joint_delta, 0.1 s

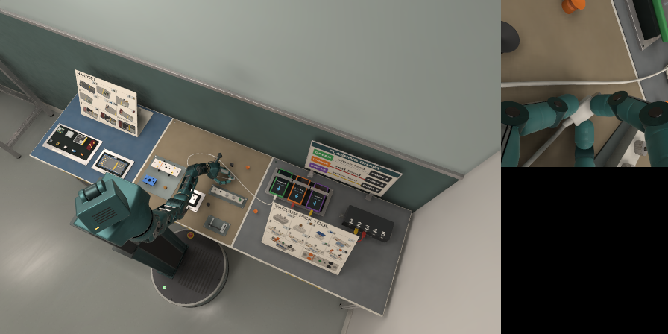R joints -100 23 52 -36 -43 153, 156 491 27, 78 15 -61, 46 -79 40, 15, tips 0 -15 151, 13 8 150, -15 9 151. Torso joints 825. Base. Camera 605 -118 1848, -19 36 -91, 92 39 -3

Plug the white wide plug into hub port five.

R526476602624451393485t499509496i500499500m509490494 B500500500
